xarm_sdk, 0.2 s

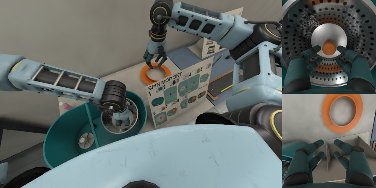R 457 -195 252, 0 -2 -100, 0 -100 2, 24, tips 18 -20 131, 19 20 131, -19 21 131, -19 -21 132. L 262 20 144, 0 0 -100, 96 -26 0, 39, tips 18 28 131, 19 -28 131, -19 -27 131, -19 27 131. Base. Camera 116 -20 611, 45 -14 -88, -29 -96 0
right.set_servo_cartesian([457.3, -195.1, 252.0, 179.1, 0.0, 0.0])
right.set_gripper_position(184)
right.move_thumb(18.3, -20.2, 130.9)
right.move_index(18.6, 20.1, 131.0)
right.move_middle(-18.6, 20.5, 131.3)
right.move_ring(-18.6, -20.5, 131.5)
left.set_servo_cartesian([261.7, 20.4, 144.0, -179.7, -0.2, 74.7])
left.set_gripper_position(299)
left.move_thumb(18.2, 27.8, 130.8)
left.move_index(18.6, -27.7, 131.1)
left.move_middle(-18.6, -27.4, 130.8)
left.move_ring(-18.6, 27.0, 130.7)
base.move(0.0, 0.0, 0.0)

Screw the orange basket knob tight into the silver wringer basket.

right.set_servo_cartesian([457.2, -194.8, 252.0, 179.0, 0.0, 0.0])
right.set_gripper_position(183)
right.move_thumb(18.3, -20.0, 130.9)
right.move_index(18.6, 19.8, 130.9)
right.move_middle(-18.6, 20.4, 131.7)
right.move_ring(-18.6, -20.4, 131.6)
left.set_servo_cartesian([272.7, 20.9, 144.7, -180.2, -0.1, 108.7])
left.move_thumb(18.2, 27.6, 130.8)
left.move_index(18.6, -28.0, 131.1)
left.move_middle(-18.6, -27.3, 130.7)
left.move_ring(-18.6, 27.3, 130.7)
